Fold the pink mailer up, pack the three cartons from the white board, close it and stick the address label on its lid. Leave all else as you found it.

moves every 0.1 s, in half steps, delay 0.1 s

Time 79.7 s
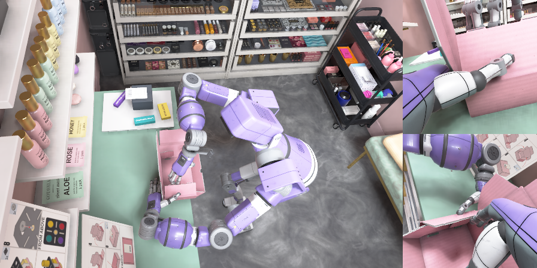C558 R505807388510599511435515426096t515488623i521604625m505608625r487607622e506759476 L483838368534588533527525407079t606447572i526358598m505347602r482354597e542808323

Ri506513494
Ri506514494
hold
Rm500501500
Rm499498501 Lt493493496
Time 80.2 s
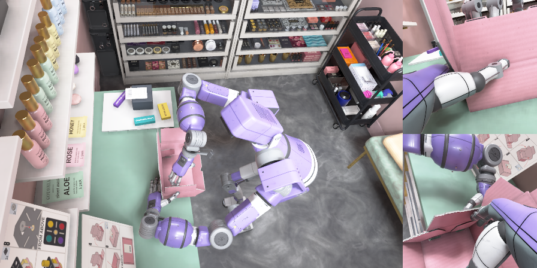C558 R505808388511599512435516425096t515488623i525613621m505609624r487607622e506759476 L483839369533589532527523407072t594439584i527357597m505347602r482354597e542808324

Ri501501499m499497501 Lt503503489
R501500504502502499500t500510502i496490505m499494501r500497500 Lt503504489
R497500515502508499500t500512502i494482506m500490501r500491500 Lt505508492
R496498527500516500500t500507502i495486504m500499500r500495500 Lt504502498
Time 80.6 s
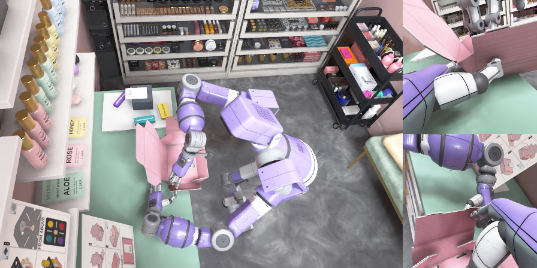C558 R505808388512598513435518426096t515492624i525610623m504605625r488605622e506759475 L483840369530591529528521406070t592437575i528358598m505347602r482354597e544809322

R495498529500518500500t500514501i498490503m500497500r500495500 Lt503500503
R498498517t500502500i500496500m500497500
R499500506i500496500r500496500 Lt499498504
Ri500498499m500496500r500496500
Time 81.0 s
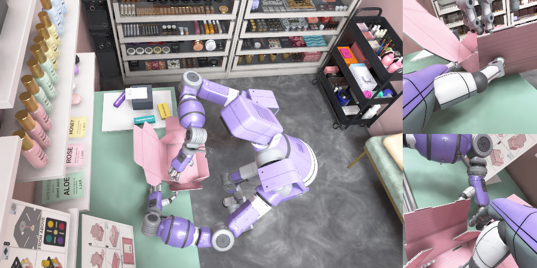C558 R504808393513598512428518433080t515503625i521596626m504599626r488598622e507759479 L483840369529591529528521406071t596439577i528358598m505347602r482354597e544809322

R500500503500502500500i500498500m500496500
R499498508500506500500t500512501i500495501m500497500 L502500499
R498498514500510500500t500499500i500499500m500499500
R496498521500514500500m500499500 L502500499
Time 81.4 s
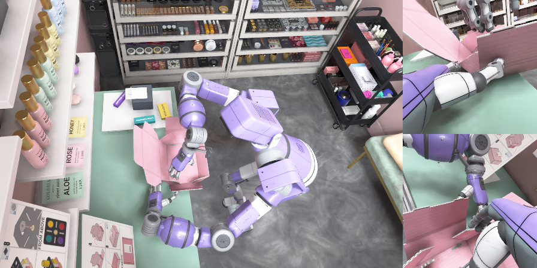C558 R504808394513598512426518435074t515505625i521592626m504595626r488595622e507759480 L483840369529591529528521406071t595438578i528358598m505347602r482354597e544809322

R503500526500520500500
R520508522503528498500
R532512515503534495500
R538514513502536493500
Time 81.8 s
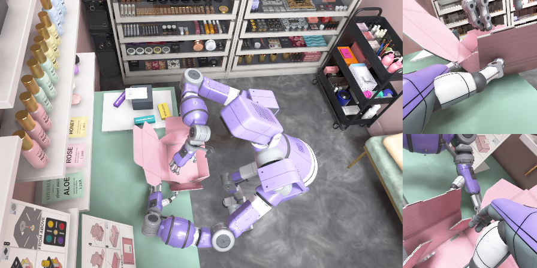C558 R507808399516598510416519449080t515499625i521594626m504595626r488595622e508758482 L483840369529591529528521406070t595438578i528358598m505347602r482354597e544809322

R538518513505536493500
R537526511511534494500e495488465
R535536508515532496500
R532550505520528499500
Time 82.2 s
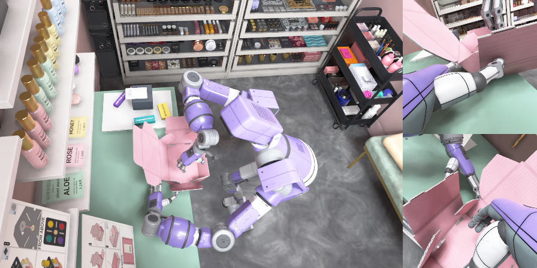C558 R515813401523597510407525474080t515499625i521594626m504595626r488595622e507756477 L483840369529591529528521406070t595438578i528358598m505347602r482354597e544809322

R525550503521522501500
R513528500513512500500 L500500500
hold
hold
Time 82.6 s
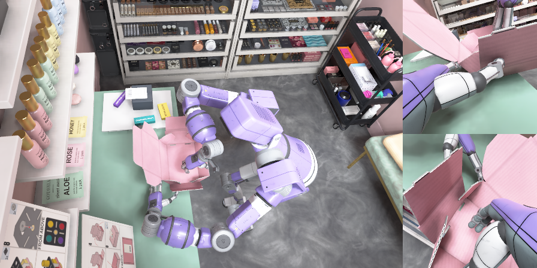C558 R520821402525595517404527490080t515499625i521594626m504595626r488595622e505758466 L483840369529591529528521406070t595438578i528358598m505347602r482354597e544809321

hold
hold
hold
L503498500
hold
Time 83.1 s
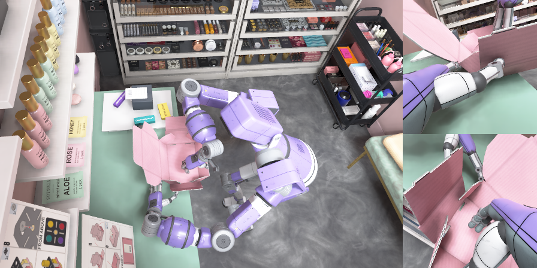C558 R520821402525595517404527490080t515499625i521594626m504595626r488595622e505758466 L483840369529591529528520406070t595438578i528358598m505347602r482354597e544809321

hold
hold
Lt497494498
Lt498492495
Lt498493495
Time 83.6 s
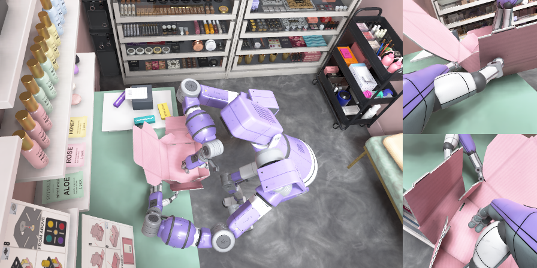C558 R520821402525595517404527490080t515499625i521594626m504595626r488595622e505758466 L483840369529591529528521406068t594435577i528358598m505347602r482354597e545809321

Lt499495496
hold
hold
Lt500500499
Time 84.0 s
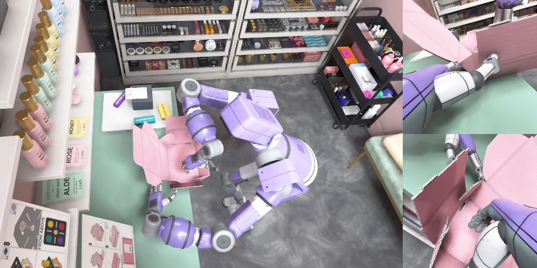C558 R520821402525595517404527490080t515499625i521594626m504595626r488595622e505758466 L483840369529591529528521406062t593429573i528358598m505347602r482354597e545809321

Lt500501500
Lt500501501
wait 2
Lt500501501
R501502514506498501500t500494500i500507500m500506500r500507500
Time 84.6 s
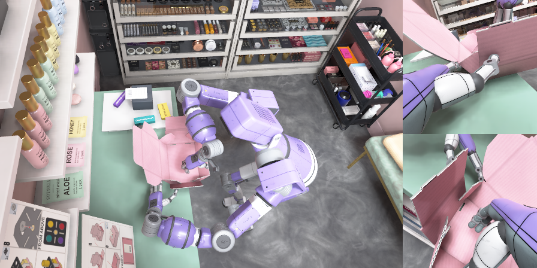C558 R520821402525595517404527490080t515499625i521594626m504595626r488595622e505758466 L483840369529591529528521406063t593430573i528358598m505347602r482354597e544809321

R507504541517496502500t500488499i500512499m500512500r500509500 L497502500
R510504561527496504500r500508500e507474505 L496502498t500500501
R511506565529494505500r500506500e511456501 L495502497t500500501
R511506565529494505500e510462503 L495502497
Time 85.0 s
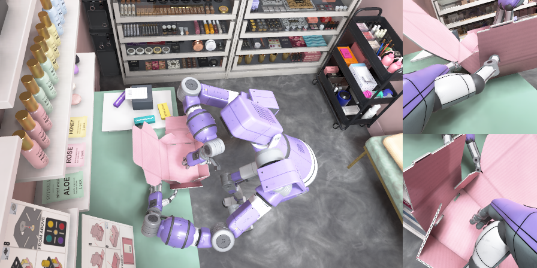C558 R521822410523593528404527491096t515490623i521605624m504605626r488603622e506755468 L483840369529591529528521406064t593431574i528358598m505347602r482354597e544809322

R510506564528494503500e512464498 L496502498t500501501
R507514551522496503500e511468491 L494502499
R502526522511496504500 L494502499t499500501
R498534504502496506500 L496502498
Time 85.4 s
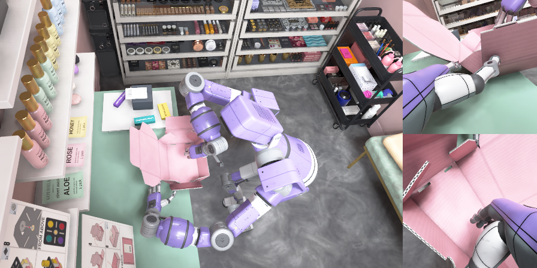C558 R523824424519586547404526492096t515488623i521606624m504606626r487607622e508747467 L482841368529591529528521406065t593432575i528358598m505347602r482354597e543809322

R496536498499496506500 L495502497
R492528496498498504500 L493502498t499500501
R482516497498500501500 Lt499500501
R475508497502502499500 L496500498
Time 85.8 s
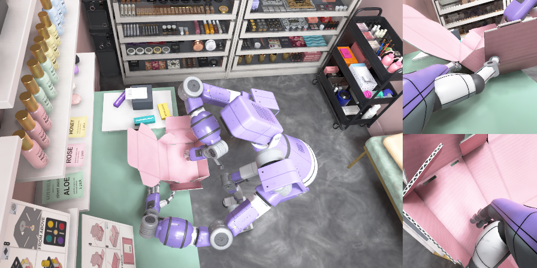C558 R522831425515586548403522490096t515488623i521606624m504606626r487607622e507751464 L481841368529591529528521406064t592431576i528358598m505347602r482354597e542808323

R470506498500502497500 L495502497t499500501
R475506494500502497500 L496502498t499499500
R483508488500502497500 L497502500t500499499
R492508483501502494500 Lt500498497
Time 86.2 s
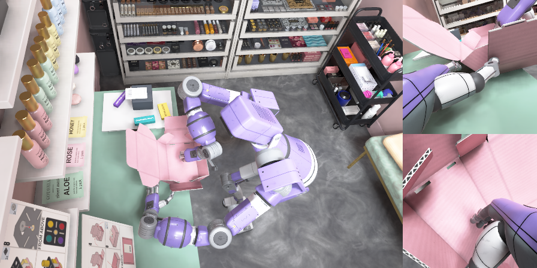C558 R516832424517586549403524492096t515487623i521606624m504606626r488607622e507752466 L480842367529591529528521406064t591431578i528358598m505347602r482354597e541808324

R495510481501502494500 Lt501498496
R496510485t501502501
R498508491500502497500t503503501i503501500 Lt500499497
Lt501499498
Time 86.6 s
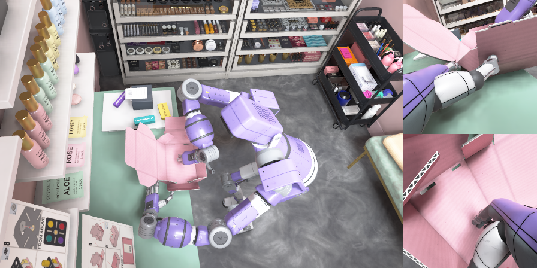C558 R515833421519585549404526493096t512485622i517605624m504606626r488607622e506754464 L480842367529591529528521406062t591429574i528358598m505347602r482354597e541808324

Rt505505502 Lt500499498
Rt505505502i505502500 Lt500500499
Rt506505502 Lt501501500
Rt506505502i506502500 Lt500501501
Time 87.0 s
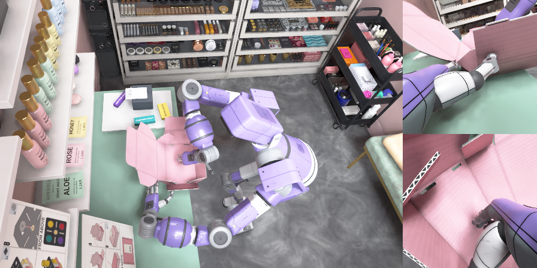C558 R515833420520585549404526494096t512486622i517605624m504606626r488607622e506754463 L480842367529591529528521406061t592428572i528358598m505347602r482354597e541808324

Rt506506502
Rt507506502i507502500 Lt500501501
R499508498499500496500t505510503i507500500m500498499r500498500
R493506495498500488500t502507503i504493502m500493500r500493500 L498500494t500501501
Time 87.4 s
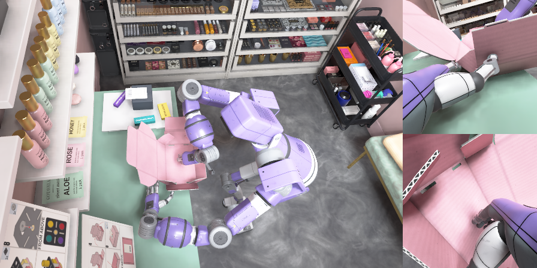C558 R515833420520585549404526494096t514487622i518606624m504606626r488607622e506754463 L480842367529591529528521406062t592429573i527358598m505347602r482354597e541808324

R488504492497500477500t501506502i503488502m500488500r500489500 L499500486
R487504487494502474500t501506502i503488501m500488500r500489500e499508518 L498500478t500500501
R489508483494502477500t502501501m500495500r500496500 L498500476500498500500
R491510479491502479500i505495501m500497500r500497500 L499502473t500500501
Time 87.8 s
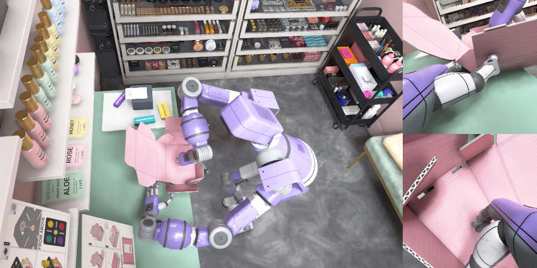C558 R512832418530584546407537493093t512487622i516598625m504594625r488595622e506754466 L479841364529591529528521406063t592430574i528358598m505347602r482354597e541807324

R493512478489504483500t503507502i505498501r500496500 L499502470
R496512475488504489500t502523505i505492502m501494500r500495500 L498500468500498500500
R496514473487504493500t502539505i505485501m501491499 L499500470
R496516470485504497500t504546503i505482500m501489499 L501502469500498500500
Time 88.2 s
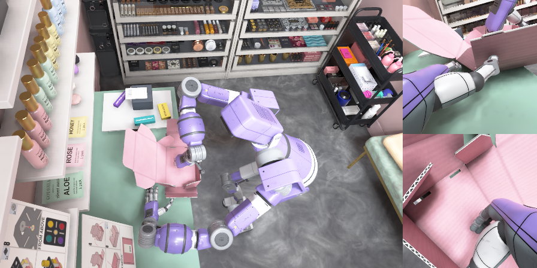C558 R511832414536585539410542493084t510489623i516588626m504590625r488590622e506756468 L479841358529591530530521407063t592430575i528358598m505347602r482354597e542806322

R495516471484504500500t507542503 L499502467500498500500t500500499
R492514471483506504500t509538498i501492498m500491499r500494500 L499500467
R491512469479508509500t510525499i501501499m500498500r500492500 L499502467500498500500
R492514468479506512500t512516501i501507500m500502501 L499504467500496497500t500499499
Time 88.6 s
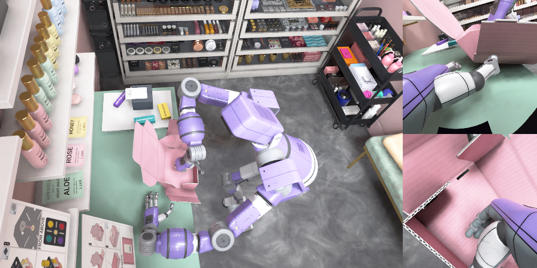C558 R511833408536589527409540491057t501501624i520570625m504577624r488586622e505758469 L480841351528591530531521407063t592430574i528358598m505347602r482354597e542805321

R494514467477506513500t514510502i501511501m500506501 L498502466
R495514471477504510500t514507502i500511501m501508501 L498502471500498500500
R494516477476502509500t514507503i500513501 L498502478
R492516481478502507500t515508503m500507501e499514521 L498504484
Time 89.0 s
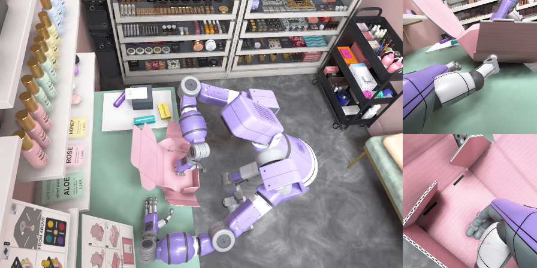C558 R510833403530595512406531488065t499495622i520573625m504577624r488582622e505760471 L480841345528591531533521408062t592429573i528358598m505347602r482354597e542803320

R492516481478500505500t516508504i501513501m500507502e501514520 L498504484
R492518486485500504500t515508504m500506502e500512513
Ri501510500m500505501
Rt508509502 Lt500501500
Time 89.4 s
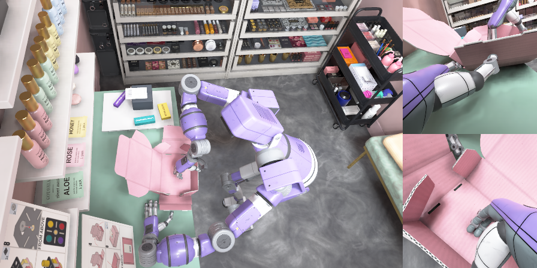C558 R509834400527596499405526483078t510490623i521584626m504583625r488581622e506761477 L480841342528591531533521408062t592429573i528358598m505347602r482354597e542802319

Ri500504500 Lt500501501
Rt504508502 L499502498500498500500
hold
R498510501501500494500t503512502i500499500m500499500 L498504494500498503500
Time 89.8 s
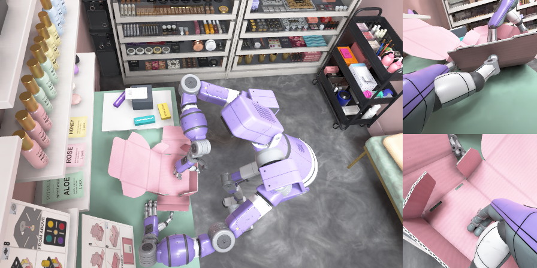C558 R509834400526597499405525483077t512493623i521585625m504584625r488581622e506761477 L480841342528591531534521408063t592430574i528358597m505347602r482354597e542802319

R498508504499494483500t504526503i500492500m500496500 L498508481501496507500
R495504504500490474500t504540500i500484499m500492499 L501512469502494512500
R492504503499494473500t504544497i499481498m500491499 L503512465501494514500
R488502502497498477500t503534495i499483497m500490499 L501514466501494517500
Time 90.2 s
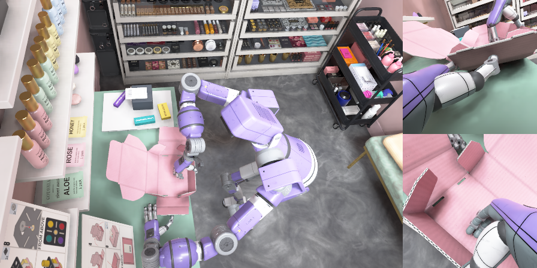C558 R509834401538593500410537478046t515515625i521574625m504579624r488581622e506762480 L480843338521592532536524410063t592430574i528357597m505347602r482354597e545803317

R488504502495500484500t503525492i500485496m500485498r500495500 L501514466501492517500t500499499
R493506501495500491500t501509496i500491498m500486499r500489500 L501516466501492514500
R500506500496500495500t499497500i500498501m500491500r500485500 L502514470501494514500
R503504498498498497500t498491503i500501502m500496501r500484500 L500512474500498516500t500500499
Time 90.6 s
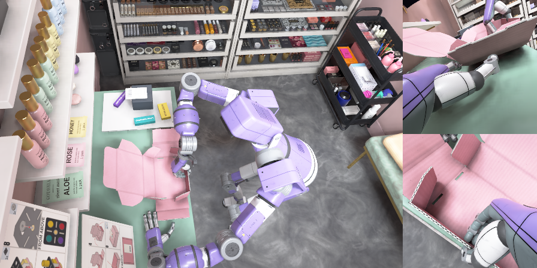C558 R507834401546589497414544476008t517538620i520560622m504563623r488573622e507765483 L480846331508594534537529412062t592429573i528358597m505347602r482354597e550806313

R506504495499494498500t499492503m500499501r500488500 L498510481498500514500
R508504491499490498500t499494502i501502502m500500502 L496508485498502514500
R510502490499490498500t500496501i500502501 L496508485498502514500
R510502490498490501500t500497501i500502501m500500501 L496508488500502513500t500500501
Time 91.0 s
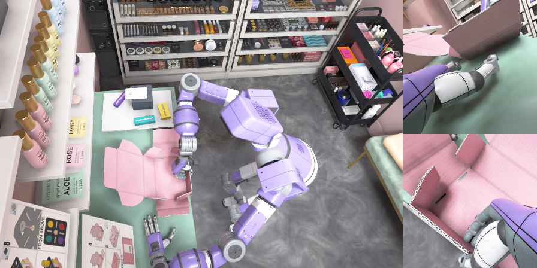C558 R508834399547588498415544471021t516526623i521562625m504562625r488559622e507765482 L479848327497594533534532412062t592429572i528358598m505347602r482354597e553807312

R511502491498490501500 L497506492501502507500
R509502493500490500500t499499500 L499504496501502504500
R508502491500490500500t499499500i500501500 Lt500501501
R508502491498490501500
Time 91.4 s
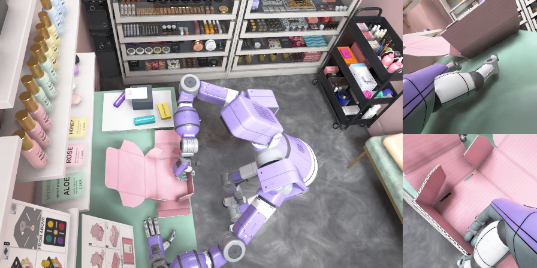C558 R510834398546589501417543464025t516522624i521563625m504562625r488559622e506766481 L478849325492594534531535411062t592429573i528358598m505347602r482354597e553807312

R507502492498490501500
R505502493500492500500
R502502496500498500500m500501500
R502502499500502500500 L499500498t500499500
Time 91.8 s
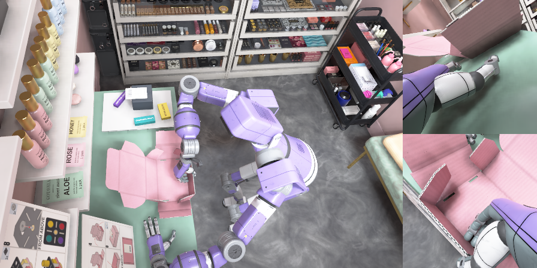C558 R511834396545589504419542459027t515521624i520564625m504562625r488559622e506766479 L478849325492594534531535411063t592430574i528358598m505347602r482354597e553807312

Rt500501500i501500500m501500500
Rm500499500 Lt500499499
Lt501500499
Lt501500499
Lt490484499i498499499r500501500
Lt470469500
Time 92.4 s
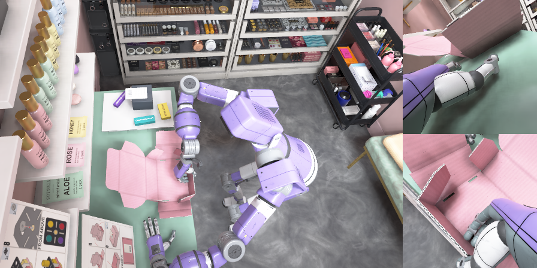C558 R511834396545589503418542460028t516521625i521565625m504562625r488559622e506766479 L478849325492594534531535411062t592430573i528358598m505347602r482354597e553807312

Lt466470501
Lt476483501r500501500
Lt489494501r500501500
Lt494497501r500497496
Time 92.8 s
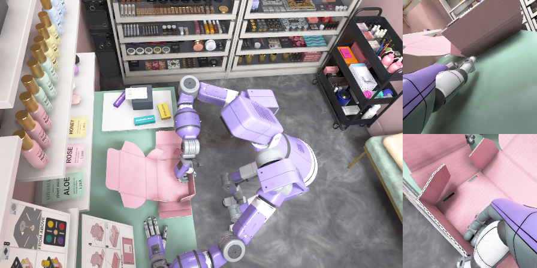C558 R511834396545589503418542460028t516521625i521565625m504562625r488559622e506766479 L478849325492594534531535411032t562399574i526357597m505347602r482358602e553807312

Lr500495494
hold
hold
L526474474493498501500e539492466
